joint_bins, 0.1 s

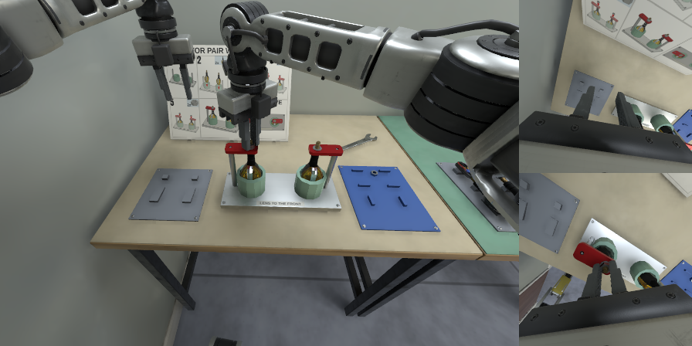R joints 98 -8 -89 54 -83 95 12, 488 86 158, 0 0 -100, 78 -63 0, 16. L joints 107 29 -100 47 102 -99 -146, 586 284 212, 0 0 -100, 29 -96 0, 39. Torso joints 344. Base. Head 8 44. Camera 121 12 421, 71 10 -70, 14 -99 0

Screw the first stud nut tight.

129 128 127 128 129 127 171 0 128 128 128 128 128 128 128 90 128 128 128 128 128 128
